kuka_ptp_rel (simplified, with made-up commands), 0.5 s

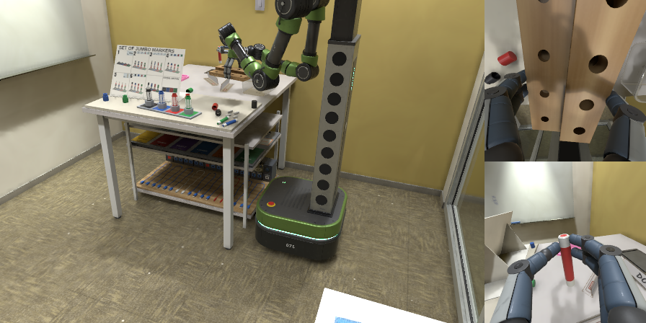R joints 18 -5 111 77 -53 20, 641 -284 996, 99 -12 0, -12 -99 0, 12, tips 0 -15 145, 12 14 147, -12 15 146. L joints -28 17 111 40 -110 125, 457 -51 922, 2 2 -100, -22 -97 -2, 104, tips 0 62 146, 12 -59 147, -12 -59 147. Torso joints 571. Base. Camera -328 1892 1437, 31 -84 -45, -93 -36 2

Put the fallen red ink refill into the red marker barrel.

R: PTP_REL {A1 -0.01, A2 0.06, A3 -0.11, A4 0.01, A5 0.01, A6 -0.03}
R: GRIP(0.0)
L: PTP_REL {A1 5.73, A2 -11.15, A3 -2.55, A4 -3.19, A5 12.45, A6 -6.15}
L: GRIP(89.7)
